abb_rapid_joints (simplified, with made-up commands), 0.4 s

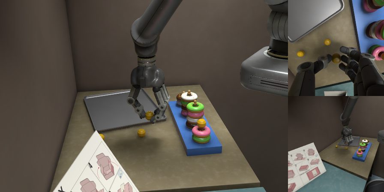R joints -66 34 -26 116 -143 -42 11, 401 333 115, -2 0 -100, -93 -36 2, 26, tips 0 -24 175, 30 20 177, 0 25 178, -30 21 177. Torso joints 809. Camera -207 1144 629, 56 -72 -40, -80 -60 -3
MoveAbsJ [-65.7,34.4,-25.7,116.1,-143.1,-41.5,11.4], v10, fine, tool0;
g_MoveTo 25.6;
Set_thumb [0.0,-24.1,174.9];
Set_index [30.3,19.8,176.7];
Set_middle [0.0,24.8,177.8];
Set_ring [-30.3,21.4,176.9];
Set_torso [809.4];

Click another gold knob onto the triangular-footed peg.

MoveAbsJ [-71.7,21.5,-32.8,130.9,-148.1,-39.3,7.9], v300, fine, tool0;
g_MoveTo 10.9;
Set_thumb [0.0,-20.5,173.4];
Set_index [30.3,20.2,176.9];
Set_middle [0.0,19.1,176.1];
Set_ring [-30.3,22.0,176.8];
